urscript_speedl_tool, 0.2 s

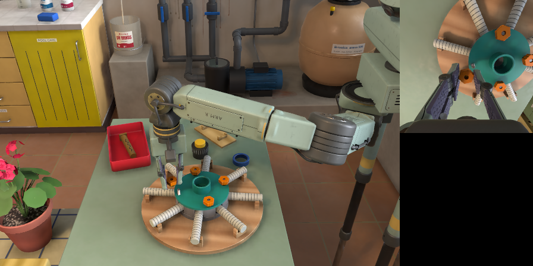R -90 649 750, 0 100 0, 99 0 15, 27. Base. Camera 775, -1 56 83, 100 2 0

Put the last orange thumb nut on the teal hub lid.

speedl(in_tool([0.007, 0.036, 0.003, 0.01, 0.01, -1.93]), a=5)
rq_move(208)
set_base([0.000, 0.000, 0.00])
